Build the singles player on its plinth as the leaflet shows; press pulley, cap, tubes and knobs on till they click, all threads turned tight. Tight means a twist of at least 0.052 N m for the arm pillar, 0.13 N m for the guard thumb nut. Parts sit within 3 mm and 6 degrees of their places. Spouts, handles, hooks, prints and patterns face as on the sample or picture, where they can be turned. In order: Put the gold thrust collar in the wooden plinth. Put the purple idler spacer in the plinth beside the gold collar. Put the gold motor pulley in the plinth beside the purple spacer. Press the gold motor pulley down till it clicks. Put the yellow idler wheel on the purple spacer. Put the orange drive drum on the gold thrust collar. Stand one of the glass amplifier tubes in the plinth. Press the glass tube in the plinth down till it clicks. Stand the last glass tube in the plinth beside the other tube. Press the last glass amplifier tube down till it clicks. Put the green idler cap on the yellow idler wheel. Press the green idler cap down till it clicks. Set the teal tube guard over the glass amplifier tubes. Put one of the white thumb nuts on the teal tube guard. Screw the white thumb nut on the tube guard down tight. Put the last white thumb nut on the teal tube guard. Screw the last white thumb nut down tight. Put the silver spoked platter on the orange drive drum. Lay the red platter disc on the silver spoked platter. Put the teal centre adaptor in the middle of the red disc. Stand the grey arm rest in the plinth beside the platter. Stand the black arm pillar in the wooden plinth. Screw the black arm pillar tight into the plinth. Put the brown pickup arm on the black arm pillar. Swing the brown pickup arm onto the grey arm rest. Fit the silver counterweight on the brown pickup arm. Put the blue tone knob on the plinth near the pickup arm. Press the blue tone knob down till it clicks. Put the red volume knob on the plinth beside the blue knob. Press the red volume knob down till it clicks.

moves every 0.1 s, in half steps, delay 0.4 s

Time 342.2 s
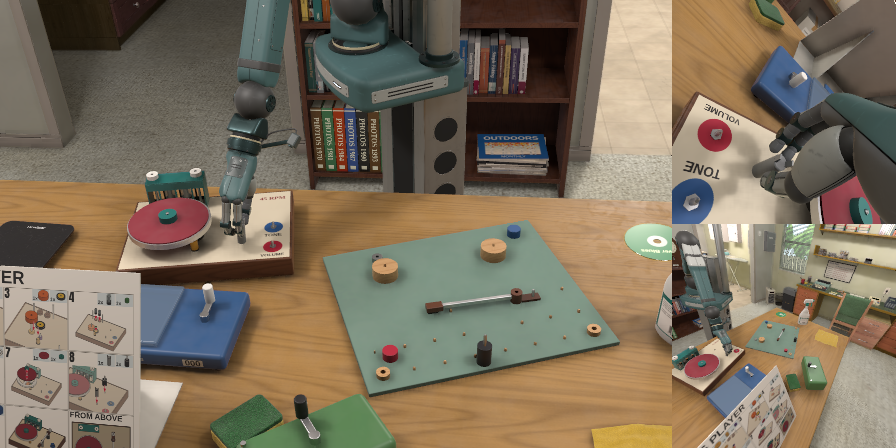C535 R439713551492600503464500407022t515529624i524565625m507566626e473587621

R497500505487530484500
R497500505487530484500
R497500505487528484500
R496502503485528485500
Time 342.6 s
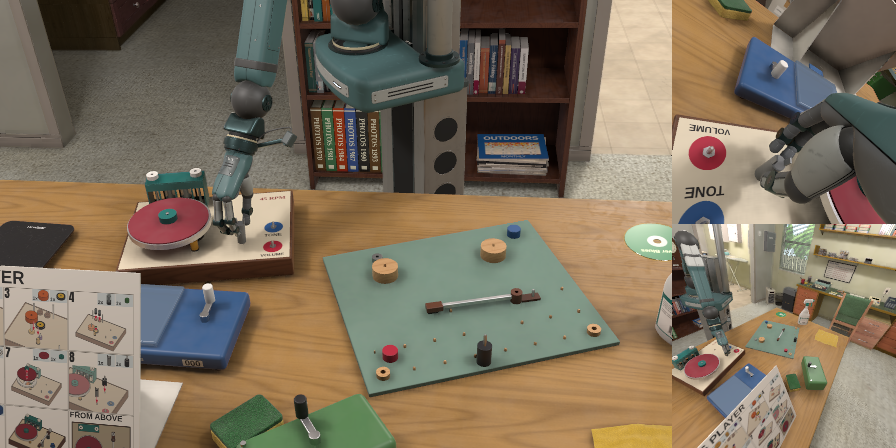C535 R439713551506600496444500417022t515529624i524565625m507566626e472587622

R499502504483528485500
R499502504481528486500
R499500504479528486500
R499502506479526488500
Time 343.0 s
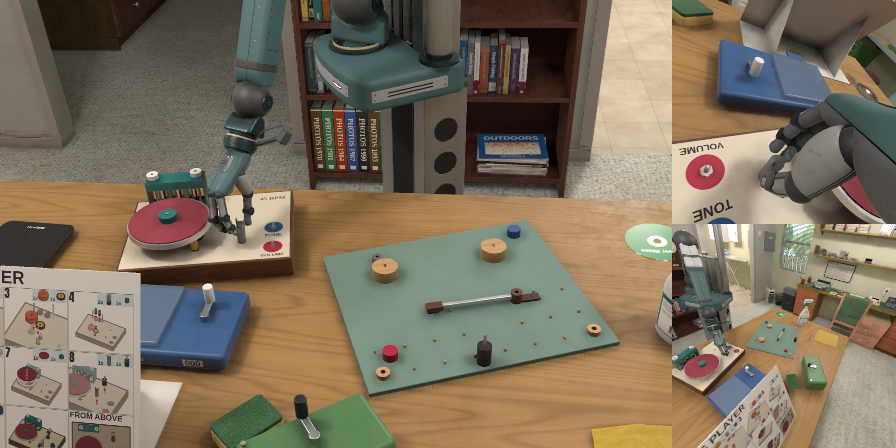C535 R438713552516597483427500432022t515529624i524565625m507566626e471587622

R499502506482520489500
R499502504486514493500
R498502502491508496500
hold
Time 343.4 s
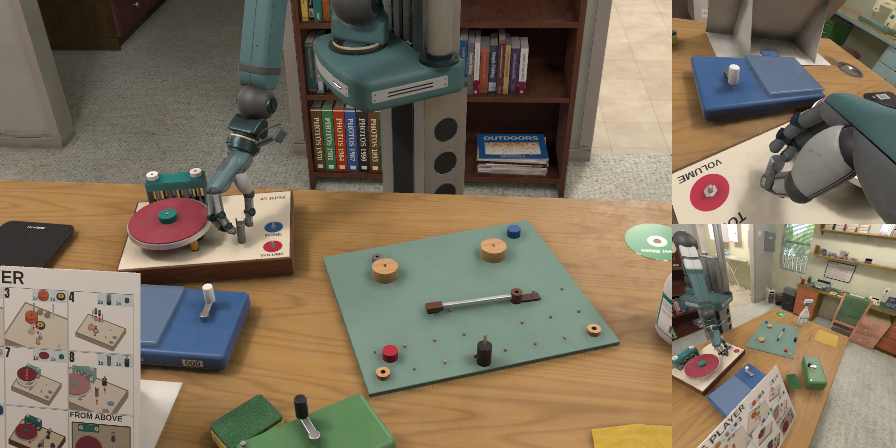C535 R438713552521591465414500448022t515529624i524565625m507566626e470588622

hold
R500500500500500500500
hold
Rt500506500i499495500m500494500
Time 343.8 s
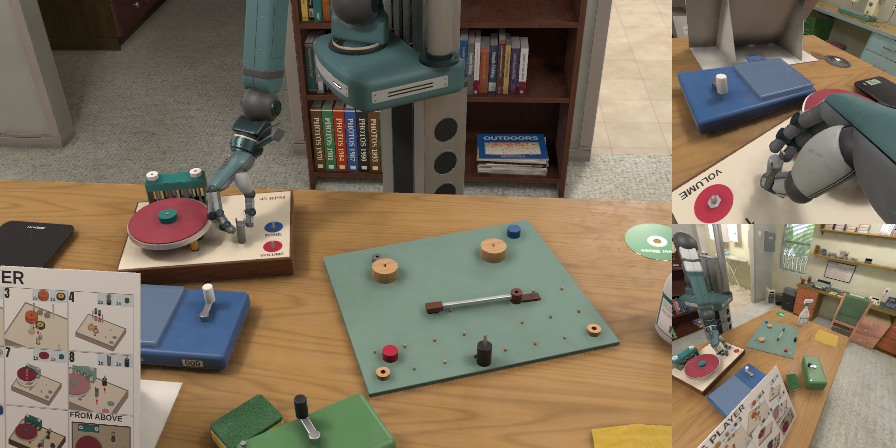C535 R438713552522587455410500457022t515529624i524565625m507566626e470589622

hold
Ri500495500m500494500
Rt500499500i500495500m500494500
Ri500495500m500499499
hold
Rt501509498i499498499m499496498
